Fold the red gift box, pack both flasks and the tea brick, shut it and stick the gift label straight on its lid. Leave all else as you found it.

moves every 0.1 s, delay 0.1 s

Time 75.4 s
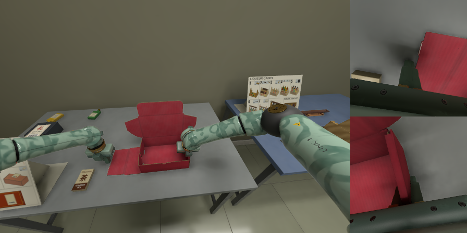C540 R514651345497595532600500509010e571557310 L408652332500600500600500509000e383560276

L508500501
L507497501500499499500
L507494501
L507489502500499499500
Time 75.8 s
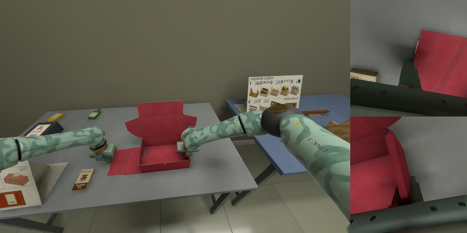C540 R514651345497595532600500509010e572557310 L410652332499600500600501509000e384559276

L508485502500499498500
L510482503500500494500
L512481503501501490500
L514482502501500486500
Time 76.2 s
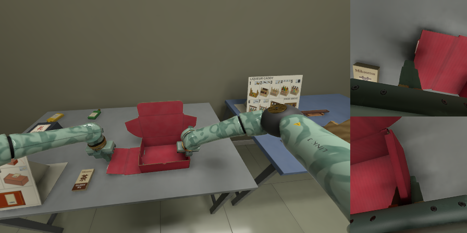C540 R514651345497595532600500509010e572557310 L411645332501600500599499511000e382556276

L516484502501500482500
L518488502502500481500
L520493503502500481500
L523499503502501481500
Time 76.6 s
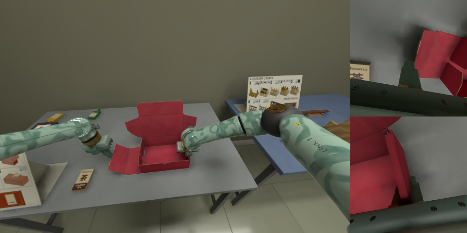C540 R514651345497595532600500509010e572557310 L417637333524597503596476511000e377556270

L524504504502500481500
L523506503502500481500
L521505503502500481500
L515502502502500483500e502514497
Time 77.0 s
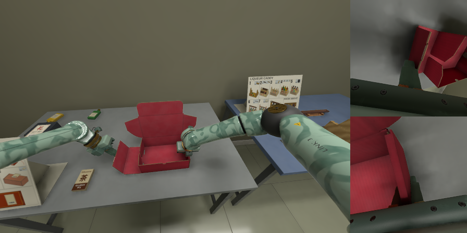C540 R514651345497595532600500509010e572557310 L426638334550586505586449509000e377562268

L509500502502500484537
L511499502501500486500
L516499502501500488540
L520498503500500493533
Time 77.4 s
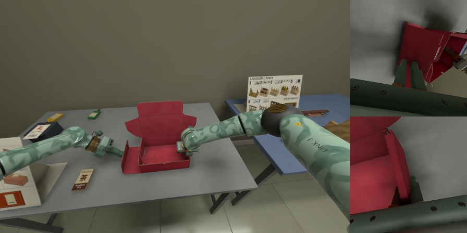C540 R514651345497595532600500509010e572557310 L432638335570571508571430508026e378568267

L521496503500500498526
L523495503500500502500
L524495503499500504500
L524495503499501507497
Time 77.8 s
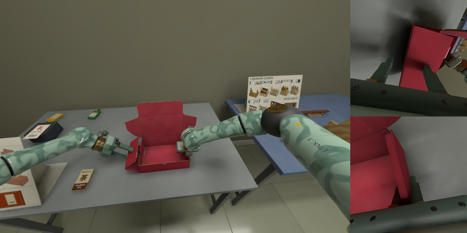C540 R514651345497595532600500509010e572557310 L441636336573568509567426507065e380570268

L525495504499501509489
L525496504499500510500
L524497504499500511500
L521499504498500513500
